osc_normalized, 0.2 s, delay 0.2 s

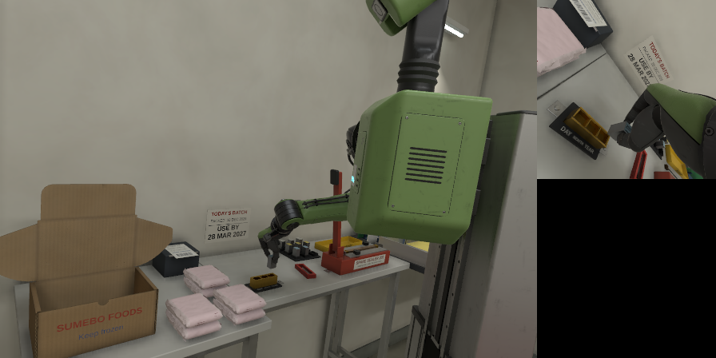R 278 -448 93, -23 -30 -92, 67 -74 7, 5, tips 15 32 124, 16 60 126, 7 44 63, -10 42 56. Base. Camera 247 644 491, 6 -99 -13, -99 -8 11

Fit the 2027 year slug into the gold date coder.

[0.002, -0.001, -0.007, 0.010, -0.002, 0.000, 1.00, 0.000, 0.000, 0.000, 0.000, 0.000, 0.000, 0.000, 0.000, 0.000, 0.000, 0.000, 0.000, 0.000, 0.000, 0.000]
